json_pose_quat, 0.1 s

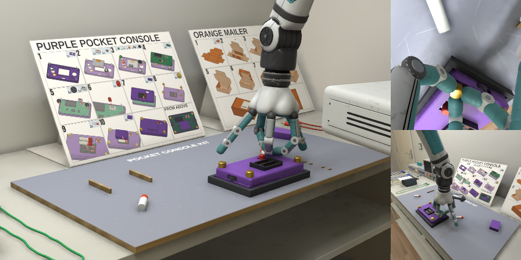R 443 116 45, -4 7 -100, -100 8 4, 10, tips 0 -12 132, 104 -34 137, 8 11 132, -8 11 132, -102 -33 138. Base. Camera -617 859 424, 86 -45 -25, -46 -89 2
{"arm": {"position": [0.443, 0.116, 0.045], "rotation": [0.009, -0.676, 0.736, 0.036], "gripper": 0.010, "thumb": [0.000, -0.012, 0.132], "index": [0.104, -0.034, 0.137], "middle": [0.008, 0.011, 0.132], "ring": [-0.008, 0.011, 0.132], "little": [-0.102, -0.033, 0.138]}, "base": [0.000, 0.000, 0.000]}

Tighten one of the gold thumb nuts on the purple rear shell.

{"arm": {"position": [0.443, 0.115, 0.045], "rotation": [0.005, -0.570, 0.820, 0.041], "gripper": 0.000, "thumb": [0.000, 0.009, 0.110], "index": [0.098, -0.032, 0.141], "middle": [-0.006, -0.007, 0.112], "ring": [0.006, -0.007, 0.112], "little": [-0.099, -0.032, 0.141]}}
